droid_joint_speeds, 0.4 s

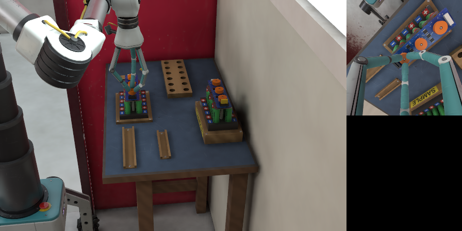R joints 53 38 -78 124 60 -96 65, 432 -79 104, 0 0 -100, 96 27 0, 12, tips 0 -11 198, 13 4 198, -10 8 198. Torso joints 455. Camera 410 -1320 804, 10 83 -55, 99 -12 -1

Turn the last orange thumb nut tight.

[-0.27, -0.08, 0.30, -0.01, -0.14, -0.20, 1.87, 1.00, 0.000, 0.000, 0.000, 0.000, 0.000, 0.000, 0.000, 0.000, 0.000, -0.001]
